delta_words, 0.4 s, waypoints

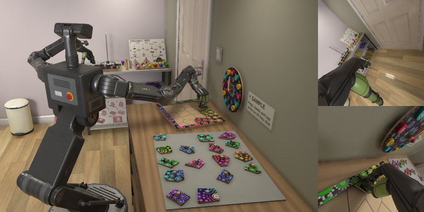R 273 698 1625, 0 100 -1, 76 0 -65, 6, tips 15 36 124, 24 58 125, 7 57 126, -10 41 59, -21 40 54. L -494 514 1905, 0 100 0, -49 0 -87, 96, tips 15 12 123, 21 -106 124, 4 -106 125, -13 -107 122, -28 -104 102. Base. Camera 748, 0 40 92, 100 0 0

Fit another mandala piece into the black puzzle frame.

R near 1 close 6t501506498i499498500m500495498r500500500l501500501 L right 1 tipaway 0 B500500500
